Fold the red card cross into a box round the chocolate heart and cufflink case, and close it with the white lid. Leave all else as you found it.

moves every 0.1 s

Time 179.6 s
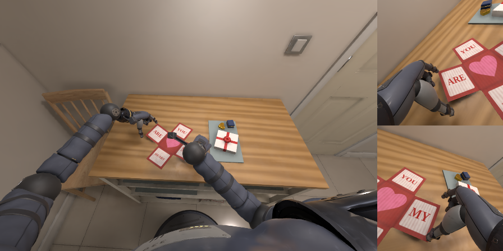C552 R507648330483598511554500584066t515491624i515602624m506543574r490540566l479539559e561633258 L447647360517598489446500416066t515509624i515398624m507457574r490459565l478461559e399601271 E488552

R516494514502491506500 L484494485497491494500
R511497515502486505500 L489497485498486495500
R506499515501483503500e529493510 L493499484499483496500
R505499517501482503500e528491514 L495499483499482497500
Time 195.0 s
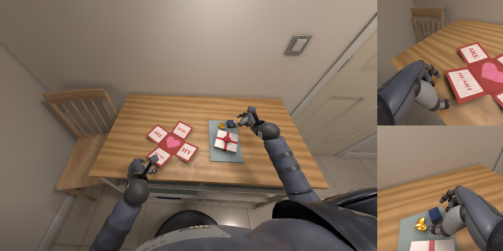C552 R564640368446574540560500580039t515509624i515584625m506543575r490540567l478539559e595624252 L455652310527587541584500445039t515491625i515416626m506456575r490460566l479461560e428630207 E489552

R504501499
hold
hold
R501500503500492500500t500503500i500497500
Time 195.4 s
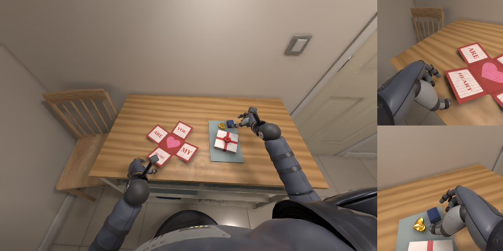C552 R564640368446574539559500581039t515509624i515584625m506543575r490540567l478539559e595623252 L455652310527587541584500445039t515491625i515416626m506456575r490460566l479461560e427630207 E488552

R502500507500484500500t500504500i500495500m500500499r500500499
R504500509499481500500t500503500i500498500
R503500509499481500500t500505500i500495500
R502499508500481500500t499500500i500501500
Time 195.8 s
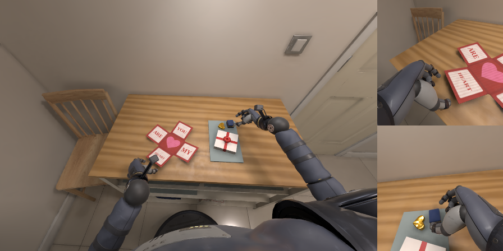C552 R564640371437575522534501594032t515514624i515579625m506543574r490540566l479539559e609613259 L455652310527587541584500445039t515491625i515416626m506456575r490460566l479461560e427630207 E488552

R502499508501481500500t500499500
R503499508500481500500
R503499509500482500500
R503499509500482500500
